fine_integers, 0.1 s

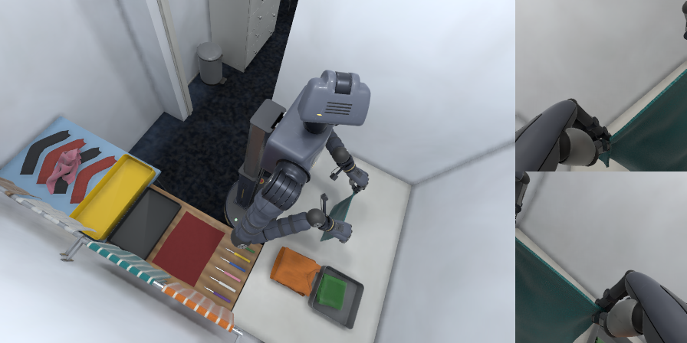R 402 -122 1081, 36 10 -93, 89 25 37, 0, tips 15 43 124, 22 51 126, 6 50 125, -12 47 122, -27 49 109. L 386 100 1084, 37 -3 -93, -93 7 -37, 0, tips 15 -44 124, 23 -53 126, 5 -42 123, -13 -47 122, -28 -49 109. Base. Camera 48 -497 2085, -10 38 -92, 85 51 12
40185,-12204,108060,17403,22965,4431,0,1541,4251,12430,2222,5122,12598,620,5003,12476,-1246,4731,12177,-2741,4906,10938,38619,9952,108363,-19427,20971,-4088,0,1478,-4354,12374,2266,-5283,12645,457,-4245,12251,-1261,-4719,12160,-2793,-4920,10907,0,0,0

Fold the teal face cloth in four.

40248,-12294,108000,17405,22941,4421,0,2177,8668,9515,1757,2274,11096,476,3720,11758,-1247,4726,12177,-2748,4900,10937,38660,10007,108313,-19419,20953,-4078,0,2172,-8599,9583,1787,-2318,11088,530,-3499,11756,-1259,-4708,12156,-2772,-4998,10905,-4,-1,1
